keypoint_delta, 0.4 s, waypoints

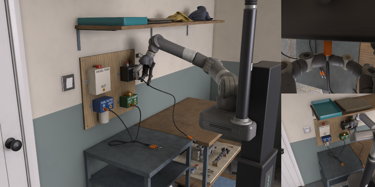R -22 418 1926, -45 89 -7, 55 33 77, 2, tips 0 -15 157, 30 95 176, 0 10 159, -30 95 176. Camera 1600, 0 26 97, 100 1 0

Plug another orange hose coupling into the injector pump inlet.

R500500500487492483513508518t500490502i500529483m500514501r500530480
